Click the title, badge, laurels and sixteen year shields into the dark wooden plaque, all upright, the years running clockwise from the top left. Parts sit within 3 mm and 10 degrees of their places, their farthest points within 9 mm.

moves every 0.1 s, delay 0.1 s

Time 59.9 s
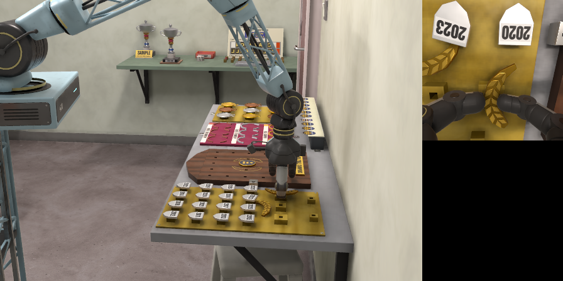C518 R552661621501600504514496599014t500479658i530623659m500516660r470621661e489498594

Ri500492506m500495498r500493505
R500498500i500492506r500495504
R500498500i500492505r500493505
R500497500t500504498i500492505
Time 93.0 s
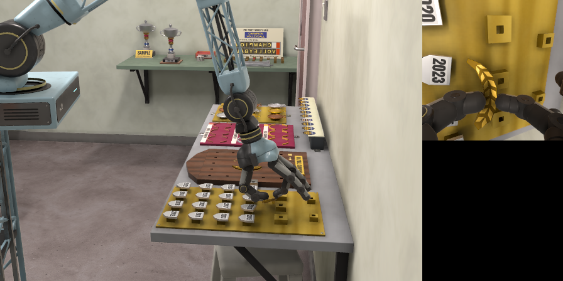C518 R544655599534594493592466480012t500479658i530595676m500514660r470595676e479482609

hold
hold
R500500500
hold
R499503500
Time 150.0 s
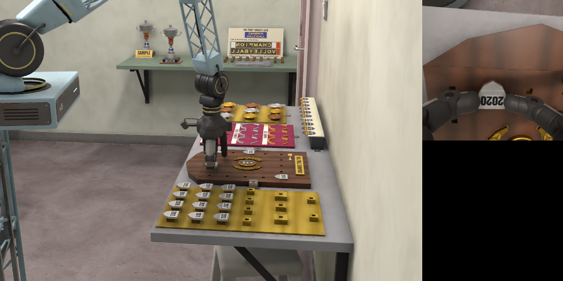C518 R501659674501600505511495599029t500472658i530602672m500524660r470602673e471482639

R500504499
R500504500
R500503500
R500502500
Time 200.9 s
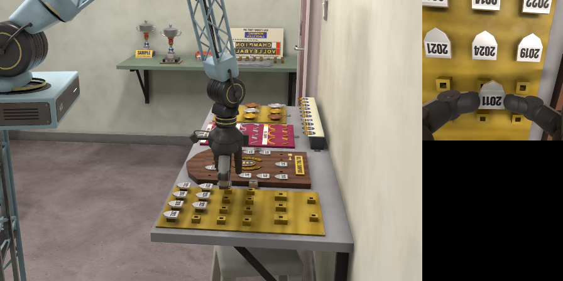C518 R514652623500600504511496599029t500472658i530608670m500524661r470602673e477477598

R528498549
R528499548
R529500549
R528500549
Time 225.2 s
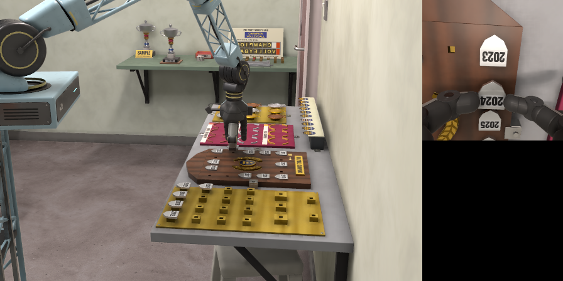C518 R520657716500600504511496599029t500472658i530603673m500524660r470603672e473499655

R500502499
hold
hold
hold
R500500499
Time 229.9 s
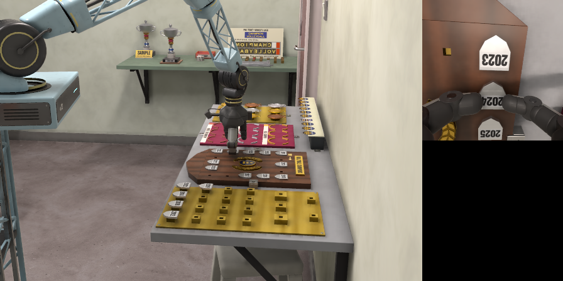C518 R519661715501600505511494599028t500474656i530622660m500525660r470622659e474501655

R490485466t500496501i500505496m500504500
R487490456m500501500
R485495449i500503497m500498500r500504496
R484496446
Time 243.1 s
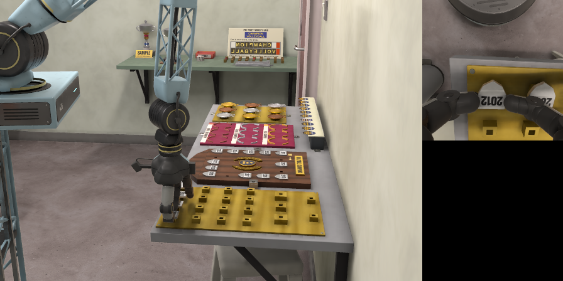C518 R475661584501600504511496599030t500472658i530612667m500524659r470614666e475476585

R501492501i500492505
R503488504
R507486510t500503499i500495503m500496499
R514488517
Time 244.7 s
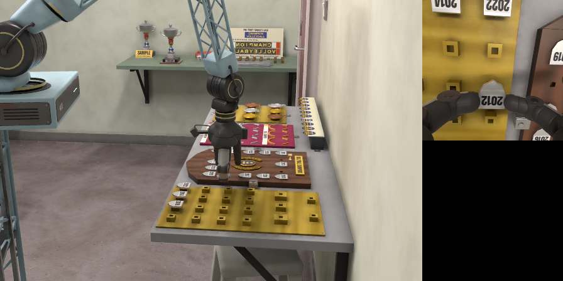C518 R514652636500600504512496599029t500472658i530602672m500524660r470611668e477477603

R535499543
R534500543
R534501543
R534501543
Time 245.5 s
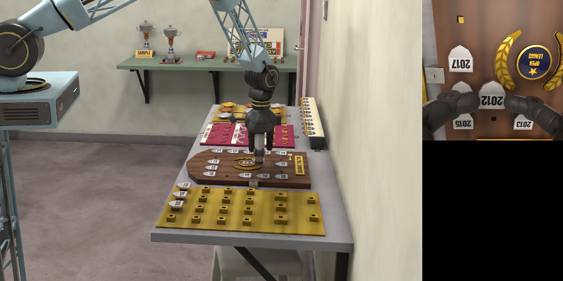C518 R541652670500600504511496599029t500472658i530602672m500524660r470611668e484492617

R533503541
R531504538m500495498r500501499
R527504534
R523504530
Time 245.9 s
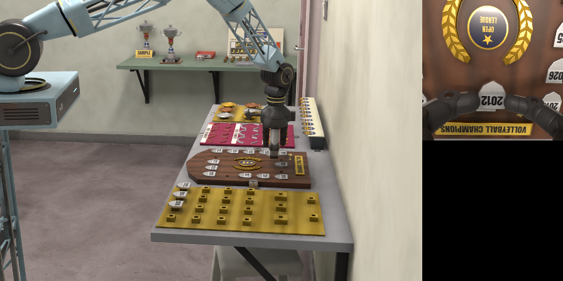C518 R554654687500600504511496599029t500472658i530602672m500524660r470611669e488506627

R518506523
R513508516
R508509509
R504507504
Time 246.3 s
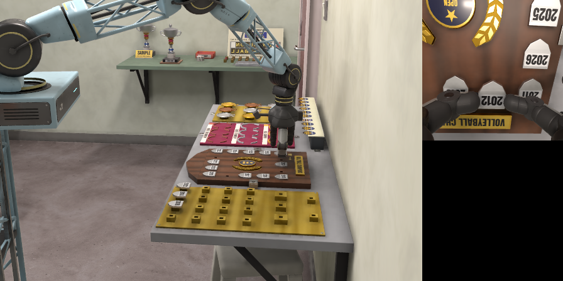C518 R561657697500600505511495599029t500472658i530602672m500524660r470608670e490518634

R500505501
R500502499
hold
hold
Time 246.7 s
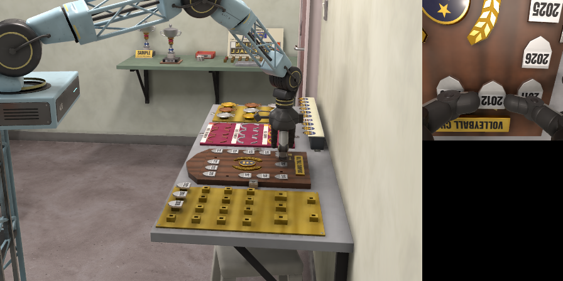C518 R562658697501600505511495599029t500472658i530602672m500524660r470608670e491519635

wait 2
R500501500
R500503500
R499504500
R499504500
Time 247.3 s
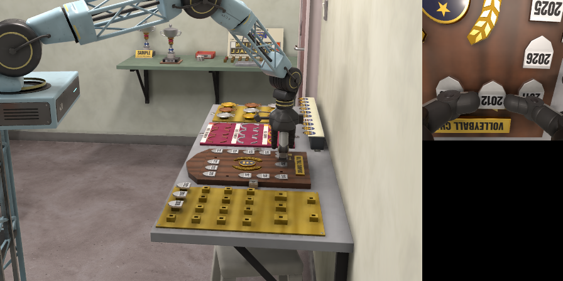C518 R562659697501600505511495599029t500472658i530602672m500524660r470608670e491519635

R500504500
hold
hold
hold
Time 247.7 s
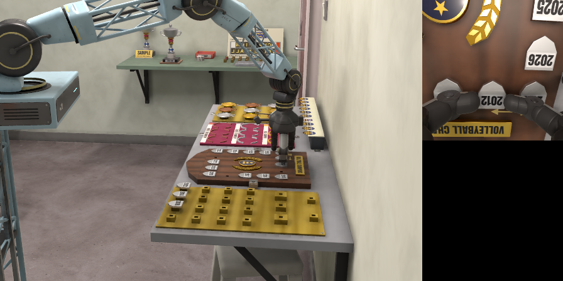C518 R562661697501600505511495599029t500472658i530602672m500524660r470608670e491520635

Rt500502499m500496498r500503498
Rt500501500m500499500r500501499
Rt500499500m500501500r500501500
hold
Rt500498500m500502500r500501499
Rt500497500i500507496m500503500r500506496
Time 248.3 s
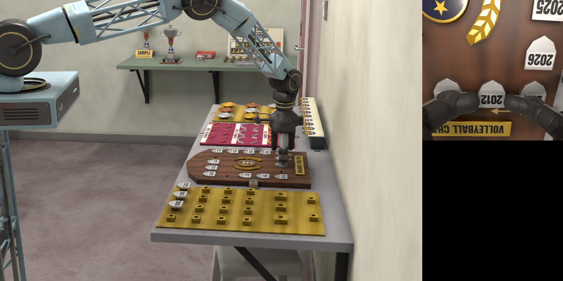C518 R562661697501600505511495599031t500471658i530602672m500525660r470608670e491520635

Rt500498500i500513492m500503500r500511492
Rt500499500i500515490r500512491
Ri500513491r500507494
R499498500501500500500i500510492r500505495
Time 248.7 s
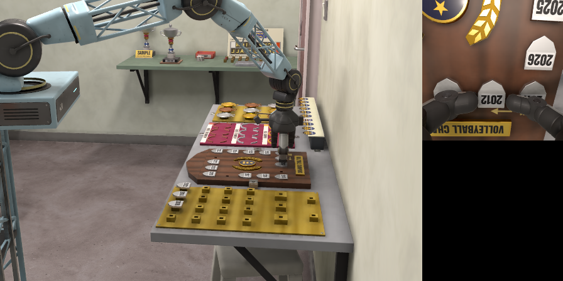C518 R562661697501600505511495599035t500469658i530617663m500528660r470619662e491520635

R498497500t500503500i500508494m500498500r500506495
R498497499501500500500t500507500m500495500
R499498500t500510500m500491500
R500498500t500503500m500497500
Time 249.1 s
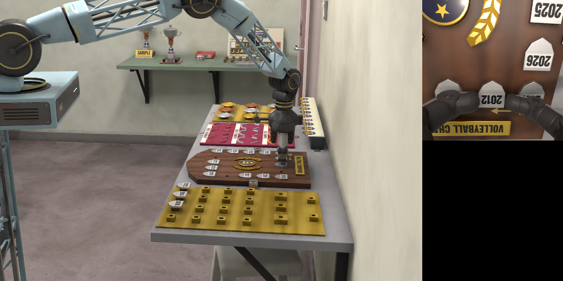C518 R561660697501600506511494599029t500473658i530625657m500525660r470624657e491519634

R500498500t500499500i500499501r500499501
Ri500499500m500499500r500499500
R500501499t500502500m500495500r500500499
R500503499t500504500i500501499r500501499
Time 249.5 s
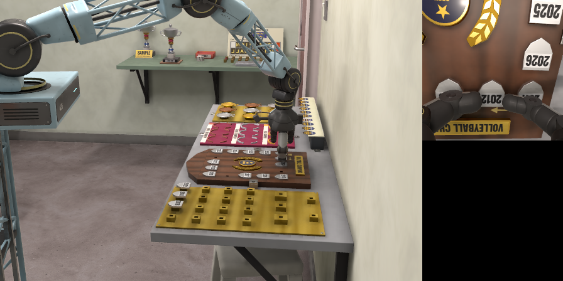C518 R561659697501600506511494599024t500474658i530621660m500521660r470623658e491519634

R500504500t500506500m500496500
R500507500t500505500
R500510500m500499500
R499515501t500499500i500502498r500498502
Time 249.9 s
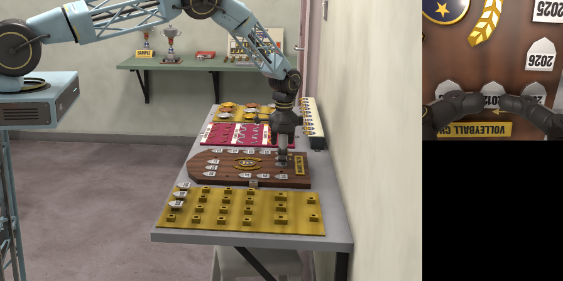C518 R561661696501600506511494599015t500479657i530623659m500517660r470625656e491520634

R500519502i500500499m500499500r500497503
R500522502r500496503
R500523501i500501499r500498501
R500523501r500499500
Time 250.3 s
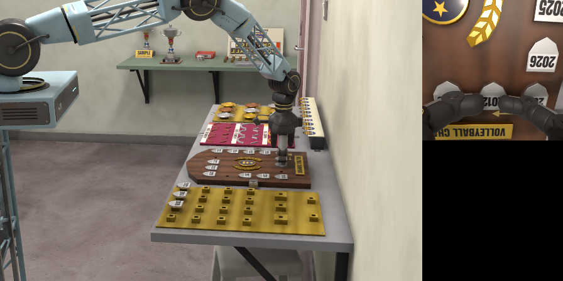C518 R561662697502600506512494599016t500478653i530619662m500517657r470621660e491521635

Rr500499501
hold
hold
R499519501t500499505i500504496m500501504
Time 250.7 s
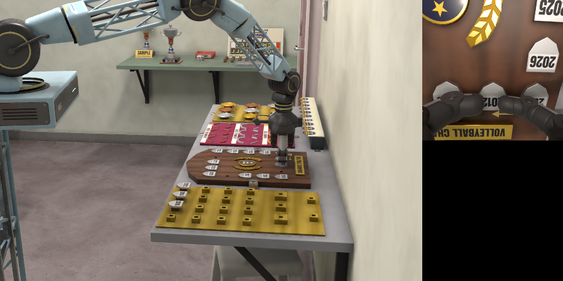C518 R561662697502600506512494599016t500477653i530620662m500517656r470620661e491521635

R499516501t500496505i500505496m500506504r500502498
R499509501t500493504m500511504r500504497
R499500500t500492504i500503497m500513504r500504496
R494492495t500491504i500504496m500515504
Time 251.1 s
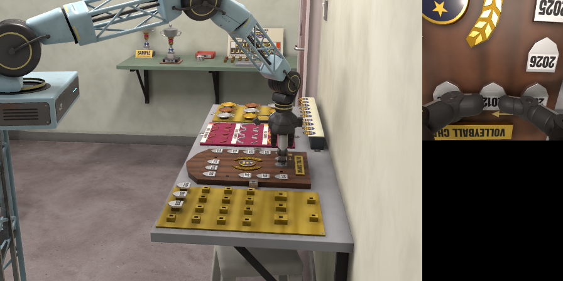C518 R561662697501600506511494599019t500477653i530621660m500519657r470623658e491521635

R487486487t500491505i500504496m500512503
R479485477t500495503i500505496m500505501r500501499
R473490469t500498501m500499500
R467495463i500504496
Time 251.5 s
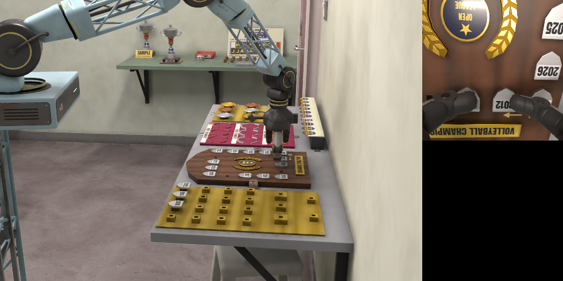C518 R553657688501600506511494599041t500467658i530623658m500532661r470625657e489508628

R464495460t500501500i500501499
R462496458499500501500t500501500
R462497459
R462499459
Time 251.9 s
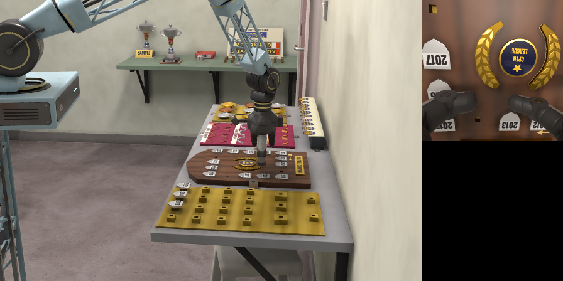C518 R538655671501600506511494599038t500468658i530625657m500530660r470625657e485494620

R463499459
R463499458
R463499460
R462500459
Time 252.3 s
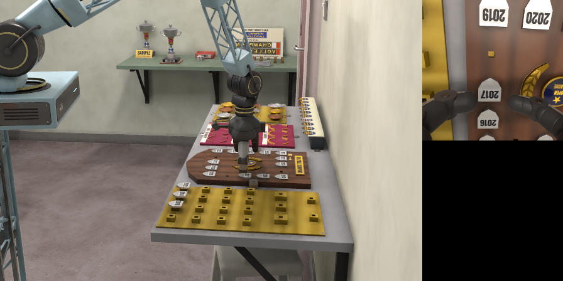C518 R524655655501600506511494599038t500468658i530624657m500530660r470625657e481486614

R462500459
R462500459
R462501459
R463502459
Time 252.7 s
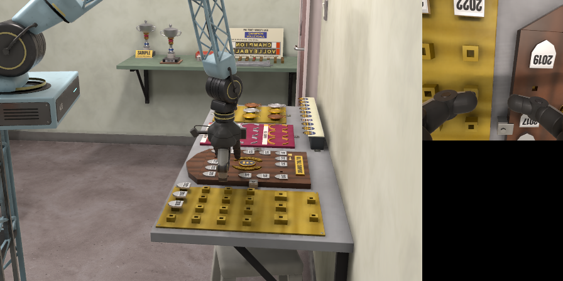C518 R507655636501600506511494599038t500468658i530624657m500530660r470625657e476477606

R463502459
R463502460499500501500
R463503459
R465504462
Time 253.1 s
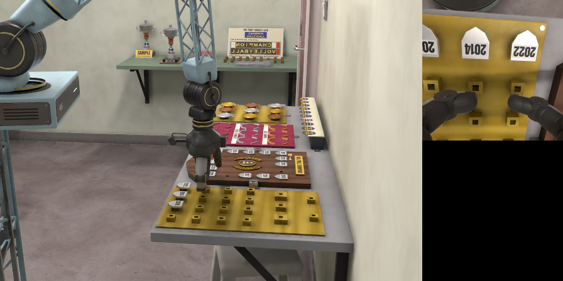C518 R493655620501600505511495599038t500468658i530624657m500530660r470625657e474473603

R468504465499500500500
R472505470
R476506475
R483508481
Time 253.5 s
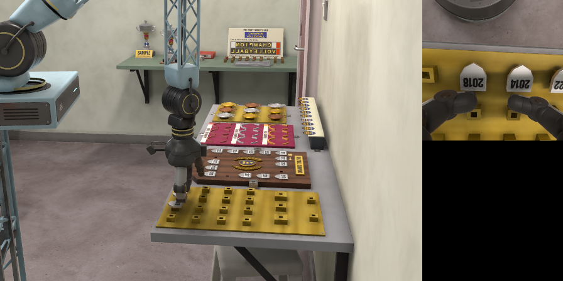C518 R481657606501600505511495599038t500468658i530624657m500530660r470625657e473472601

R489509487
R494508494
R497507498
hold
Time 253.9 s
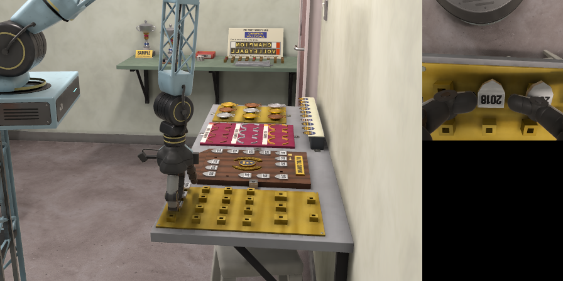C518 R476661601501600505511495599038t500468658i530624657m500530660r470625657e476476602

R500502500
hold
hold
R500499500499501500500
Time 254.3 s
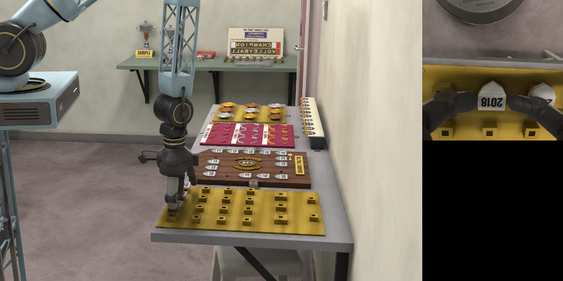C518 R476662601501600504511496599038t500468658i530624657m500530660r470625657e477477602

Rt500502500m500498500
R500499501t500505500m500495500
Rm500495500
Rt500504500m500495500
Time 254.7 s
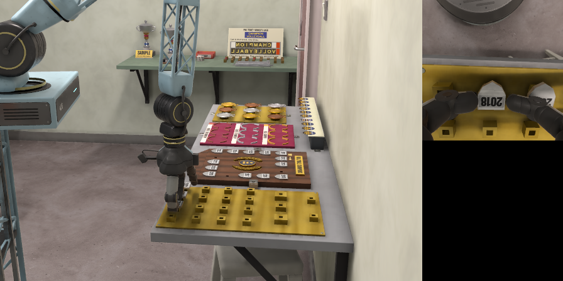C518 R476661601501600503512496599032t500471658i530624657m500526660r470625657e476477603

Rt500499500m500498500
Rt500500499i500499501m500497498r500498502
Rt500501498i500494505m500495497r500495504
Ri500493506m500496498r500493506
Rt500503499i500493506m500496499r500492506
R500499500i500492506r500492506
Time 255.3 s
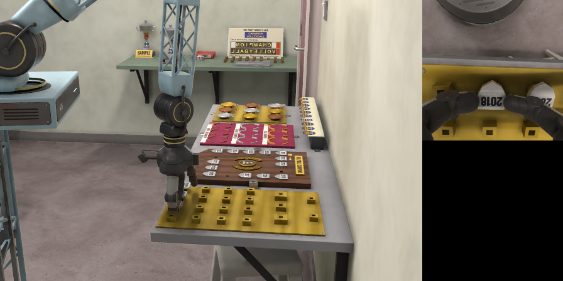C518 R476661601501600503512496599030t500471658i530620661m500524659r470621660e476476603

R500498500i500493506r500492506
R500497500t500503499m500496499r500493505
R500494500i500495503r500493505
R501489501i500497502r500492505
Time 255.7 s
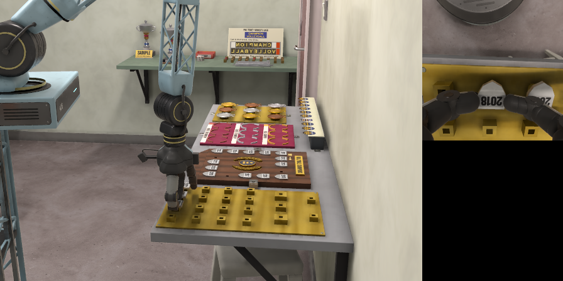C518 R476660601501600503512497599029t500471658i530612667m500524660r470611667e476476603

R503485504t500503499i500498501r500493504
R508486512501500500500i500497502r500495503
R514488520
R520491528501500500500
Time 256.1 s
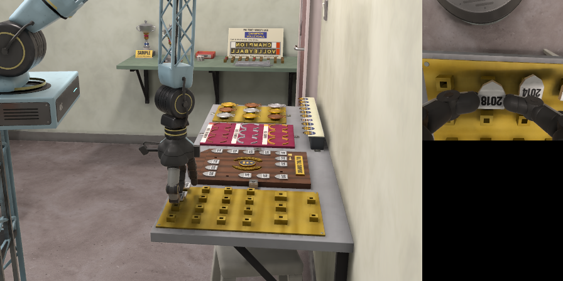C518 R479655605501600504512496599029t500472658i530608670m500524660r470603672e471470601

R523493535502500500500
R527496540
R529497542502500500500
R530498544503499500500
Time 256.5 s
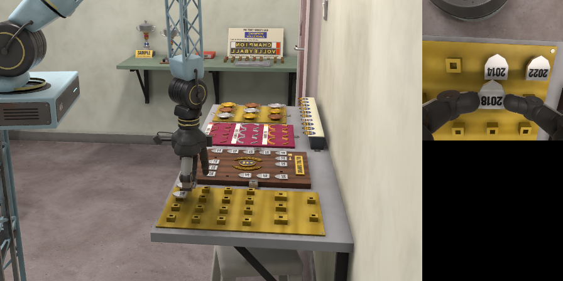C518 R489652620501600506512494599029t500472658i530606671m500524660r470603673e471470603

R530499544
R530500543502500499500
R529502544502500499500
R528503541503500499500
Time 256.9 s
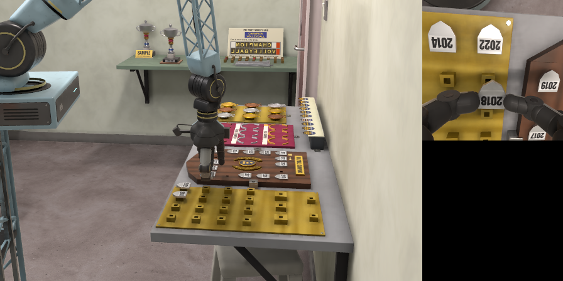C518 R501652639501600508512492599029t500472658i530606671m500524660r470602673e474474607

R525504536
R521505531
R518506527502500499500
R513509518
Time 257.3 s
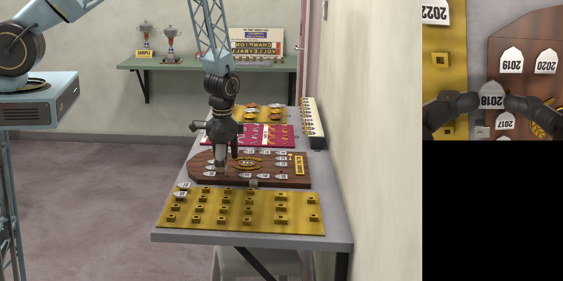C518 R511654654501599510511490599029t500472658i530606671m500524660r470602673e478480612

R509511511
R503510506
R501506502
R499503499
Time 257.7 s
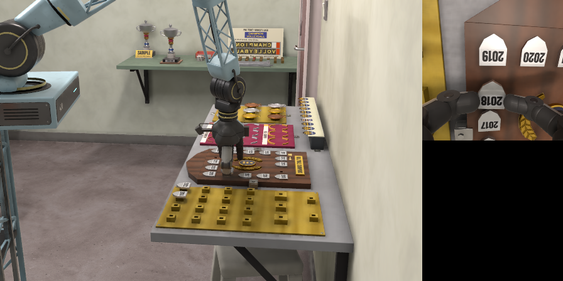C518 R514658659501599512512488599029t500472658i530606671m500524660r470602673e480484614

hold
R500500500
hold
hold
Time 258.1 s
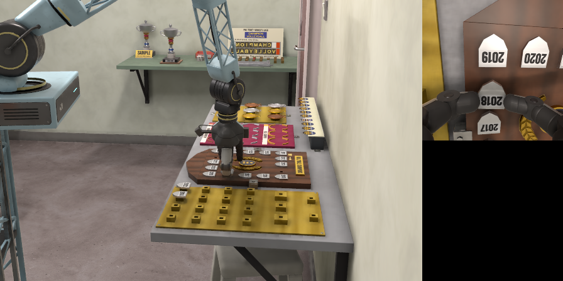C518 R514658658502599512512488599029t500472658i530606671m500524660r470602673e480485614

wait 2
R500501499499500501500
R500503499
R500504500
R499504500
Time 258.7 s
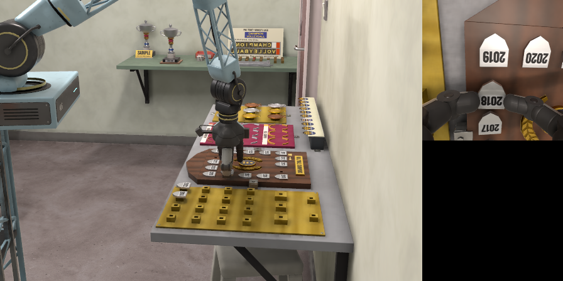C518 R514659658501599511512489599029t500472658i530606671m500524660r470602673e481486614

R500503500
hold
hold
Rt500503499i500499500m500495498
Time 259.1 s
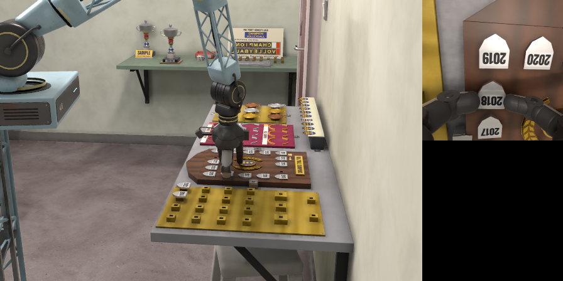C518 R514660658501599511512489599029t500472658i530606671m500524660r470603673e481486615

hold
Rt500502499m500496498
Rt500501500i500501500m500499500
Rt500499500m500501500
hold
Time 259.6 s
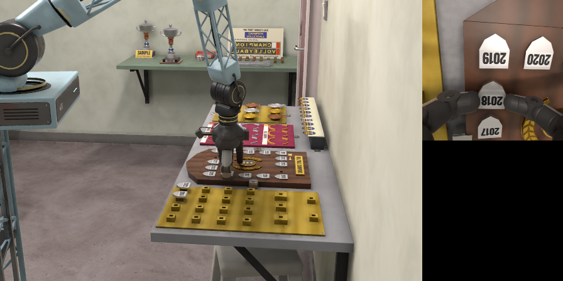C518 R514660658501599511511489599029t500472658i530606671m500524661r470603672e481486615

Rt500498500
Rt500498500m500502500
Rt500498500m500502500
Rm500502500
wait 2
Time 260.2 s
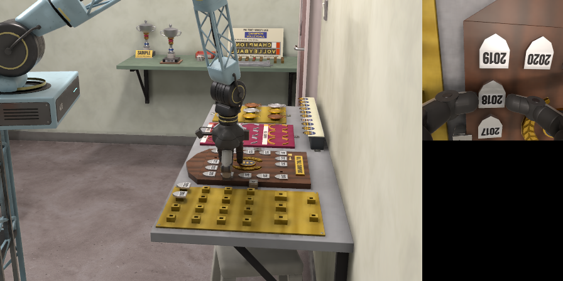C518 R514660658501599511511489599034t500470658i530606671m500527661r470603672e481486615

hold
R499500500497500500500
R499498501495500500500t500503500i500518486m500498499r500522484
R499497502496500500500t500507500m500494499r500521485
Rt500510500
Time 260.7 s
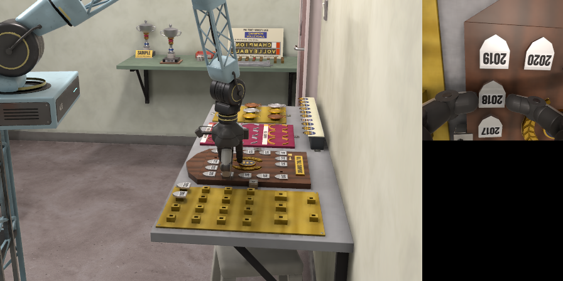C518 R513660659501600507511493599031t500472658i530618663m500525660r470618662e480485619

R500499499t500510500i500507494m500495500
Rt500502500m500495500
Rt500501500m500496500
R500501500t500501500m500496500
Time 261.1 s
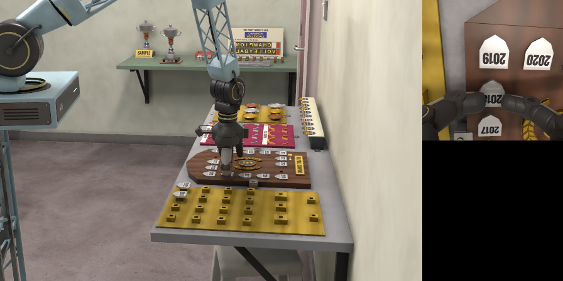C518 R513660658501600507511493599018t500479658i530625657m500520660r470624657e480485620

R500502500t500503500
R500504500t500499499i500498501m500499500r500499501
R500506500t500500499i500497503m500499500r500498502
R500509501i500497503r500497503
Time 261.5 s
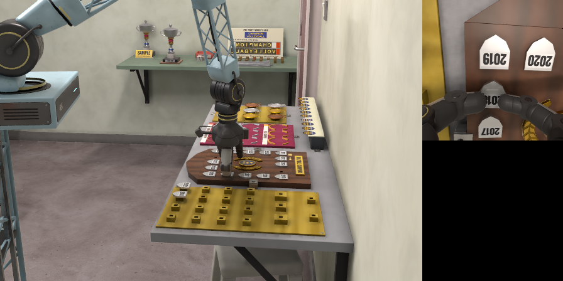C518 R513660658501600506511494599014t500480657i530624658m500517660r470624658e480485620

R500512501
R500515501i500499501r500499500
R500517501
R500519501
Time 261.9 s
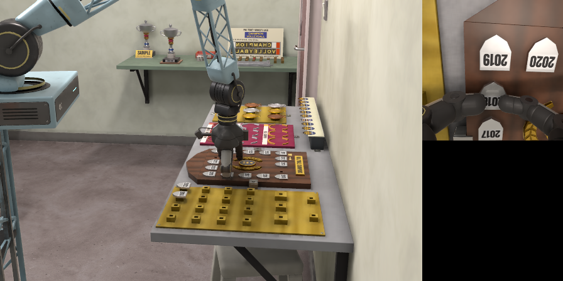C518 R513662658502600506511494599015t500479654i530622660m500517657r470620661e480487621

R500519501500500501500
R500518501
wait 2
R500515501t500499505m500500504
R500512501t500495505i500501499m500505504r500505496
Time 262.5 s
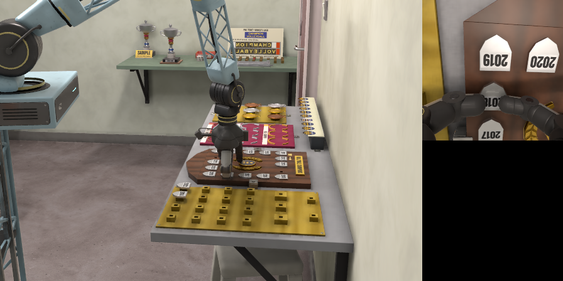C518 R513662658502600506511494599015t500479653i530622659m500518656r470618663e481487621

R500505501t500492504i500502498m500510504r500506495
R499497500t500489506i500502498m500512504
R495489495t500488506i500504497m500514504r500505496
R489483488t500490504i500504496m500511502
